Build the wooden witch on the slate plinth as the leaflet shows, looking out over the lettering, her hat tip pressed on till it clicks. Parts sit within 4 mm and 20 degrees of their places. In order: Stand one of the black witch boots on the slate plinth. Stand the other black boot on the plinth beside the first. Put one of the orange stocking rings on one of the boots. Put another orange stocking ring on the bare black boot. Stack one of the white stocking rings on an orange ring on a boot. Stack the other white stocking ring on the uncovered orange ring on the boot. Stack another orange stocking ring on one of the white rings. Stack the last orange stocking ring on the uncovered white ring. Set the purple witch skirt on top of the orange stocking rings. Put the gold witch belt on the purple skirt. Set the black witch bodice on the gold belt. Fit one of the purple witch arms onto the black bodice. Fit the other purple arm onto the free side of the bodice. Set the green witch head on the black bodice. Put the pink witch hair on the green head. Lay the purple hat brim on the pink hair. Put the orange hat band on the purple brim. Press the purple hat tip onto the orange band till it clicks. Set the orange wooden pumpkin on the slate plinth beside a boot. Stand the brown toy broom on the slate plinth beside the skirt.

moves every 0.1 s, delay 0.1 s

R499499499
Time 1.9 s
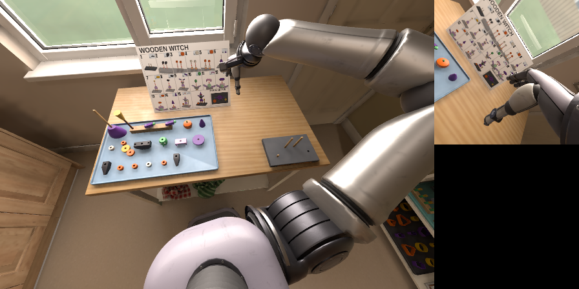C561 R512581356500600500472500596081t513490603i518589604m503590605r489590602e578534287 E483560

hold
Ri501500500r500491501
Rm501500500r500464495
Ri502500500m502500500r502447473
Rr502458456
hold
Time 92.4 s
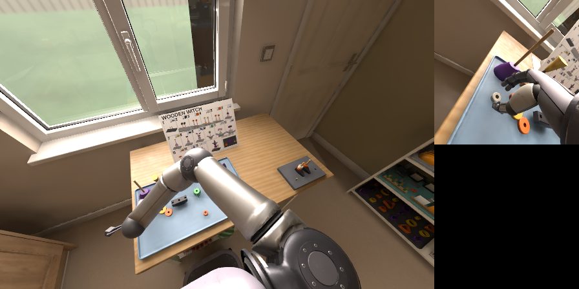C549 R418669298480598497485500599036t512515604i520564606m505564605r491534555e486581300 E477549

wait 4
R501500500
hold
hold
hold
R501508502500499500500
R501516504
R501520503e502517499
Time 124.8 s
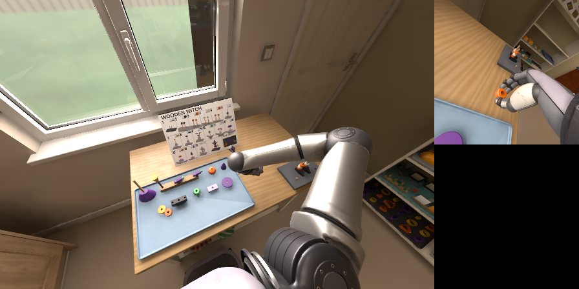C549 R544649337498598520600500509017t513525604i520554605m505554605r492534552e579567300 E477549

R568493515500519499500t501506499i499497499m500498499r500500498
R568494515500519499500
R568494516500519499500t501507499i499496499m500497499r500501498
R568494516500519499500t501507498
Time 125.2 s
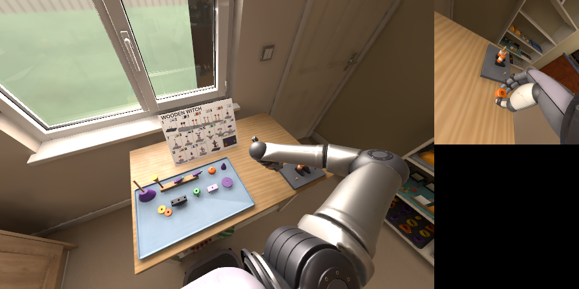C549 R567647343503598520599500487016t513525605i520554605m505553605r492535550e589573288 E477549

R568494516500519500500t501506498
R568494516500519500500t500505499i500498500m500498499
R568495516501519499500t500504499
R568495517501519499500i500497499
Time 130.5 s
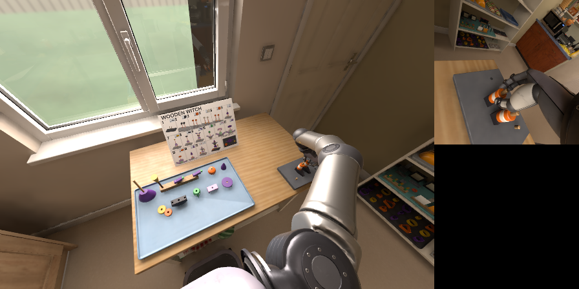C549 R619660357509599514580501441019t513524605i520555606m505555605r492534552e577578302 E477549

R498496497t500496500i500504500m500504500
R497495496t500492500i500508500m500508500
R495488493t500485500i500515500m500515500r500500502
R492480488t500482500i500517500m500518500
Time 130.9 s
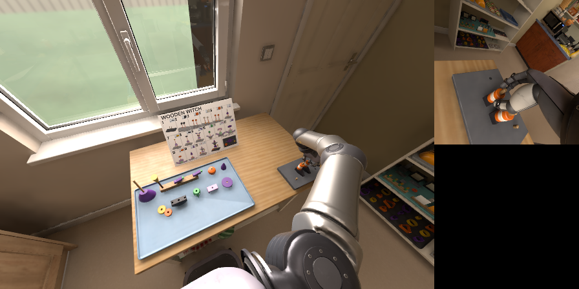C549 R618658356509599514580501441037t513515605i520564606m505564605r492534553e579577300 E477549

R490471485r500500502
R489464486
R491465489r500500501
R494470494
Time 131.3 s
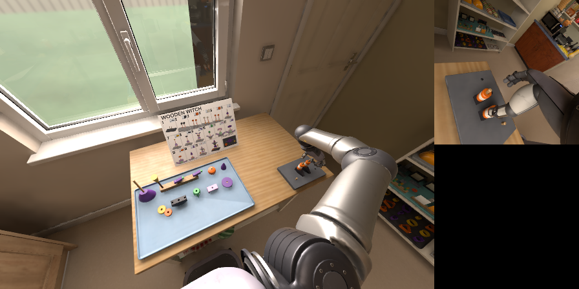C549 R615648352509599514580501441062t513502605i520576606m505577605r492534555e587572291 E477549

R497479497
hold
hold
R499498499
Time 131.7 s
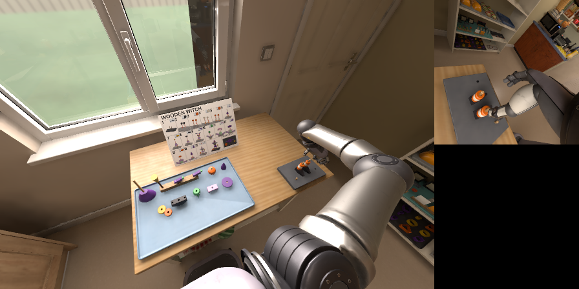C549 R615643351509599514580501441063t513501605i520576606m505577605r492534555e589573288 E477549

hold
hold
B499501504
B498505516
B495511533
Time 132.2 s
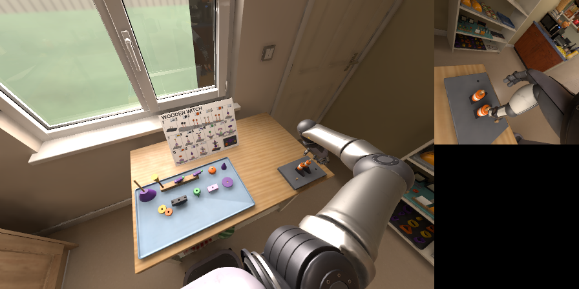C549 R614643351509599514580501441063t513501605i520576606m505577605r492534555e588573288 E477549

B493516549
B491519560
B490520565
B489520565
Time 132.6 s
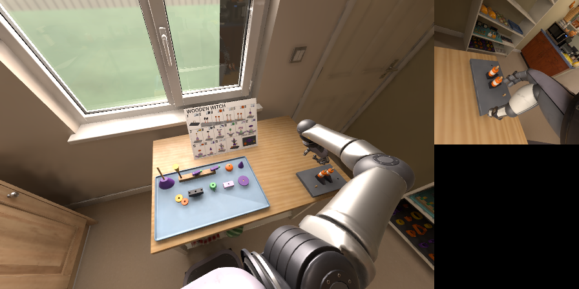C549 R614643351509599514580501441063t513501605i520576606m505577605r492534555e590573288 E477549

B491518559
B493515549
B495511534
B497506517
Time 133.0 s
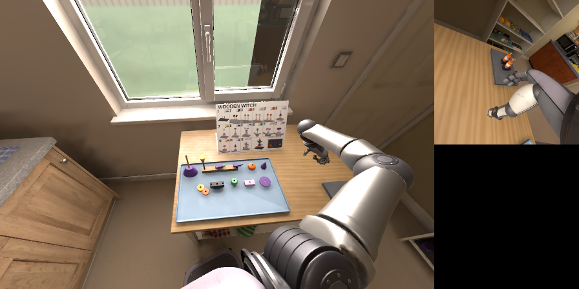C549 R615643351510599514580501441063t513501605i520576606m505577605r492534555e590573289 E477549

B499503511
B500505522
B500511539
B499514550
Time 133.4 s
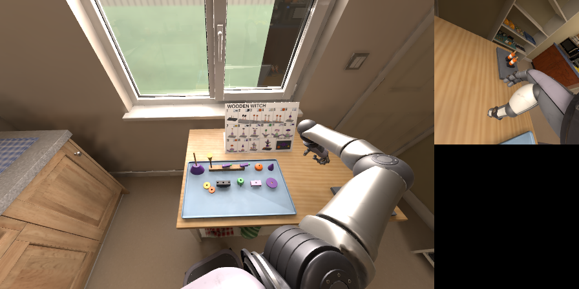C549 R614643351509599514580501441063t513501605i520576606m505577605r492534555e588573288 E477549

B499515550
B499512541
B499507524
hold
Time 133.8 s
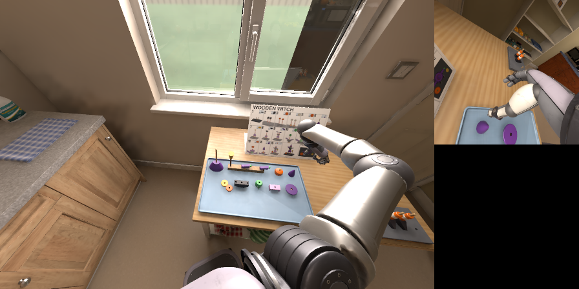C549 R615642351510599514580501441063t513501605i520576606m505577605r492534555e590573288 E477549

hold
hold
hold
hold
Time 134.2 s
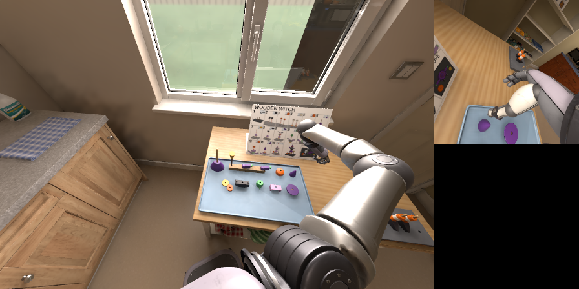C549 R614643351509599514580501441063t513501605i520576606m505577605r492534555e589573288 E477549

E492500
E468500
E435500
E404500
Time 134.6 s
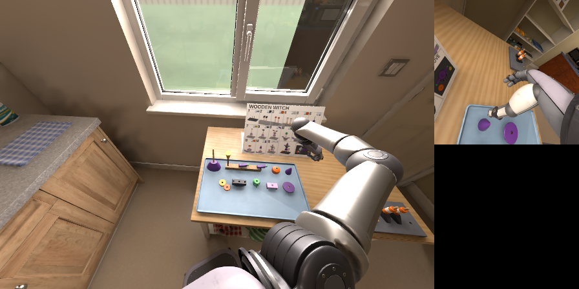C549 R600643364508599515587501450063t513501605i520576606m505577605r492534555e582573298 E470549

E387500
E390500
E412500
R500499499 E446500
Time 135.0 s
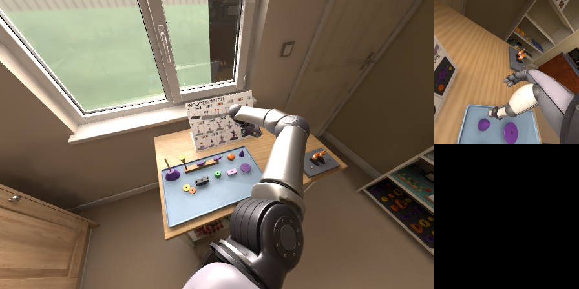C549 R529643395500599517600501494063t513501605i520576606m505577605r492534555e542573328 E444549

hold
hold
hold
hold
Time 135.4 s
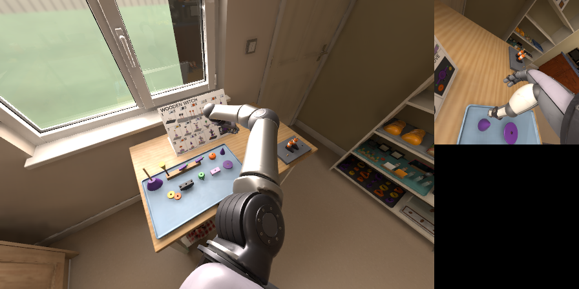C549 R514643397499599517600501503063t513501605i520576606m505577605r492534555e533573332 E439549

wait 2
R493497495498496500500
R485495490496492499500
R475492484494486499500
R468490479492482498500
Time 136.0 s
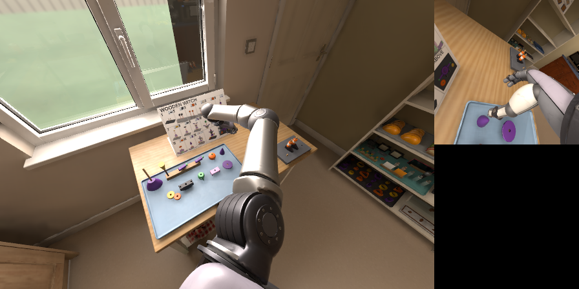C549 R510642395498599513599500511063t513501605i520576606m505577605r492534555e533572332 E439549

R464490476491479498500
R461490474490477497500
R461491474490477497500
R460492474490477496500
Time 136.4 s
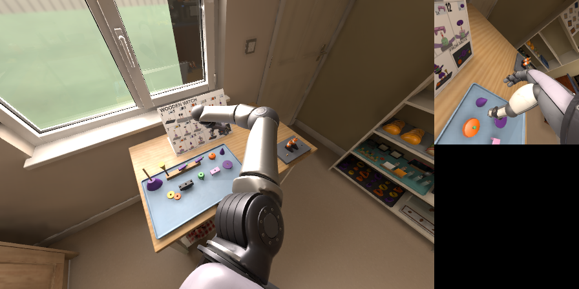C549 R497639386499600502594500535063t513501605i520576606m505577605r492534555e532571332 E439549

R460493474491477496500
R460493474491477495500
R460493474491477494500
R459494473491477494500
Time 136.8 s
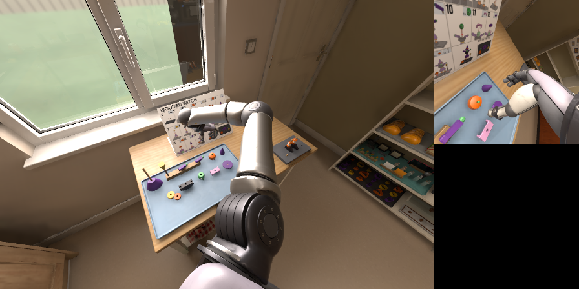C549 R484637378506599492581500559063t513501605i520576606m505577605r492534555e525566333 E439549

R459494473492477493500
R459494473493477493500
R459495473493477492500
R459495473494477492500
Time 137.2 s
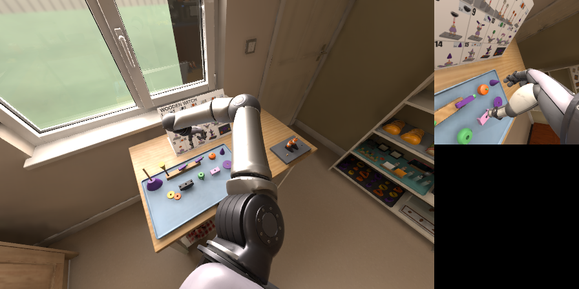C549 R471635369517598486562500578063t513501605i520576606m505577605r492534555e514561334 E439549

R459496473494478491500
R459495473495478491500
R459496472495477491500
R459496472496477491500
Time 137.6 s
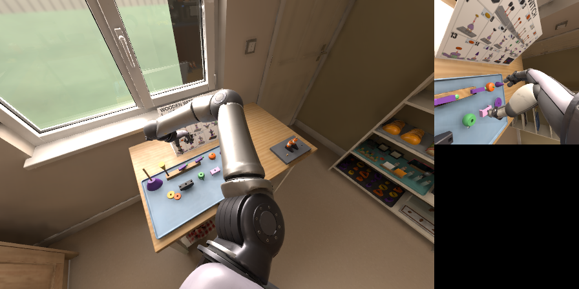C549 R458634360532594487539500592063t513501605i520576606m505577605r492534555e501557332 E439549

R459497472497477491500
R460497472498477490500
R459497471498477490500
R460497471499477490500e463501485
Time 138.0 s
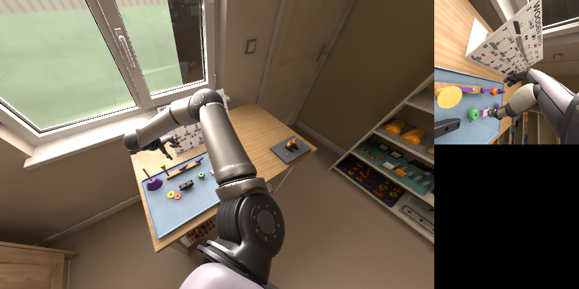C549 R444633351545589494513500599063t513501605i520576606m505577605r492534555e488556328 E439549

R460498471500477490500
R460499471500477490500
R460499471501477490500
R460499470502478490500
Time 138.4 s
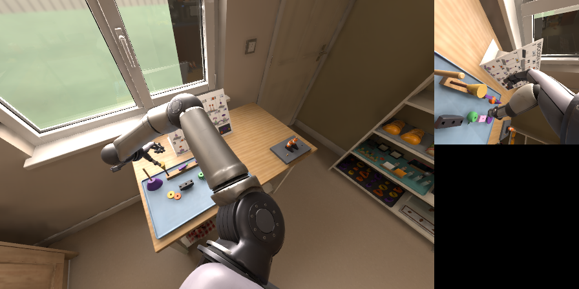C549 R431632343555583508486500599063t513501605i520576606m505577605r492534555e476556322 E439549

R460499470503477491500
R461502470503477491500
R462509471503477491500
R464519472504479491500
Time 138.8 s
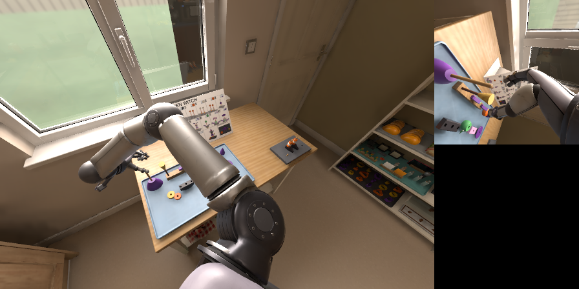C549 R418633334560576526461500592063t513501605i520576606m505577605r492534555e464558313 E439549

R474537480503485494500
R486553488502491497500
R495559495
R499555498
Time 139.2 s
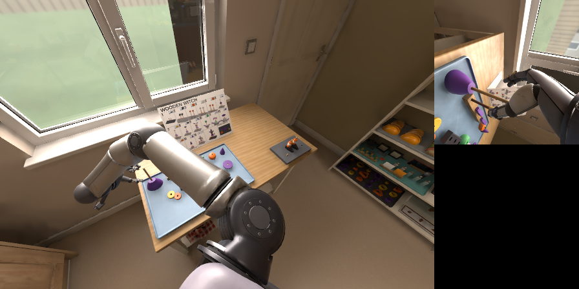C549 R411648329560572536449500586063t513501605i520576606m505577605r492534555e456569306 E439549

R501543499
R501530499500500500500
R501517499
hold
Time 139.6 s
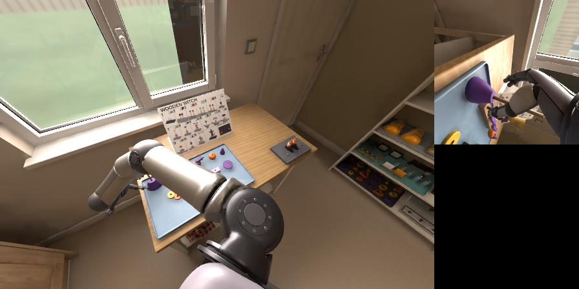C549 R411660329560572536449500586063t513501605i520576606m505577605r492534555e454578304 E439549

hold
hold
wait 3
R509502505500499500500
R516507511500498500500
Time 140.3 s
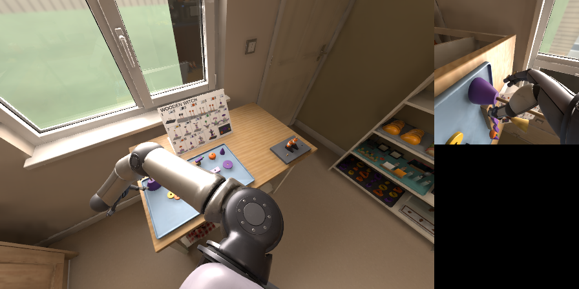C549 R411661329560572536449500586063t513501605i520576606m505577605r492534555e454578304 E439549

R516518511
R510528507
R504530502
R500524500500499500500
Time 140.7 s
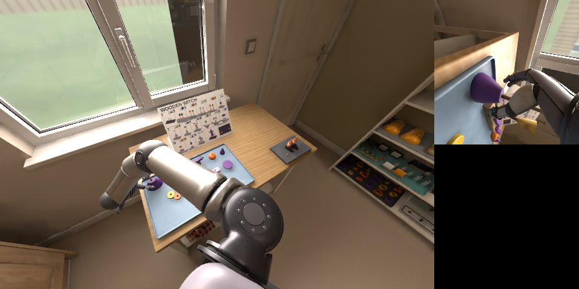C549 R416667333559572537447500585063t513501605i520576606m505577605r492534555e455582305 E439549

R500514499
hold
hold
hold
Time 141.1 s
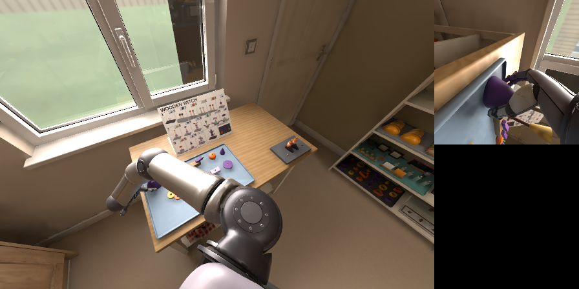C549 R416672333559572537447501585063t513501605i520576606m505577605r492534555e455586304 E439549

hold
Rt500504500i500497500m500495500
hold
Rm500495500
Rt500504500i500497500m500495500
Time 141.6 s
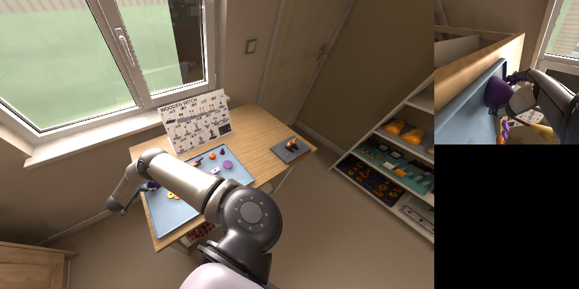C549 R416672333559572537446501584056t513505605i520574606m505572605r492534555e455585304 E439549

Rt500504500m500495500
Ri500497500m500495500
Rt500504500i500497500m500495500
Ri500497500m500495500
